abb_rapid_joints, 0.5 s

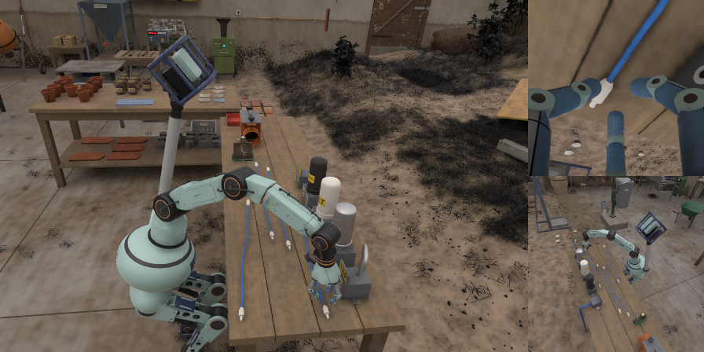R joints 40 42 57 11 64 -43, 518 -418 54, 11 -6 -99, 99 1 11, 33, tips 0 -25 147, 22 12 146, -22 12 146. Torso joints 93. Base. Camera 162 -1235 1015, 13 86 -50, 99 -12 4
MoveAbsJ [40.1,41.7,57.0,10.6,64.5,-43.2], vmax, fine, tool0;
g_MoveTo 33.3;
Set_thumb [0.0,-24.7,146.8];
Set_index [21.5,11.9,146.5];
Set_middle [-21.6,12.1,146.5];
Set_torso [92.6];
Set_base [0.0,0.0,0.0];

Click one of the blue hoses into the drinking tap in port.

MoveAbsJ [39.4,43.0,59.7,10.8,60.4,-43.2], vmax, fine, tool0;
g_MoveTo 27.7;
Set_thumb [0.0,-19.7,146.8];
Set_index [17.5,9.9,146.5];
Set_middle [-17.6,10.1,146.5];
